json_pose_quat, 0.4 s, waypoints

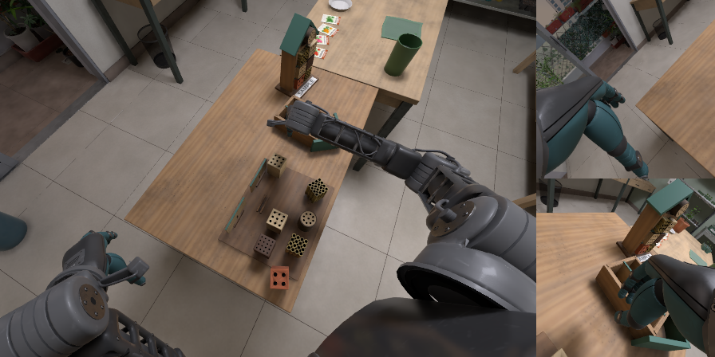R 499 -454 133, 4 1 -100, 63 -78 2, 20, tips 15 29 125, 24 65 125, 6 64 125, -10 40 66. L 439 130 318, 0 0 -100, -100 0 0, 96, tips 15 12 123, 21 -106 124, 4 -106 125, -13 -107 122. Base. Camera 202 -43 795, 29 -30 -91, -71 -70 0
{"right": {"position": [0.499, -0.454, 0.133], "rotation": [0.003, 0.943, 0.333, 0.020], "gripper": 0.020, "thumb": [0.015, 0.029, 0.125], "index": [0.024, 0.065, 0.125], "middle": [0.006, 0.064, 0.125], "ring": [-0.010, 0.040, 0.066]}, "left": {"position": [0.439, 0.130, 0.318], "rotation": [0.000, 0.707, -0.707, 0.000], "gripper": 0.096, "thumb": [0.015, 0.012, 0.123], "index": [0.021, -0.106, 0.124], "middle": [0.004, -0.106, 0.125], "ring": [-0.013, -0.107, 0.122]}, "base": [0.000, 0.000, 0.000]}

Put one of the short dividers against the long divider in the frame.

{"right": {"position": [0.472, -0.330, 0.134], "rotation": [0.000, 0.845, 0.534, 0.016], "gripper": 0.021, "thumb": [0.016, 0.029, 0.125], "index": [0.024, 0.065, 0.126], "ring": [-0.010, 0.040, 0.065]}}
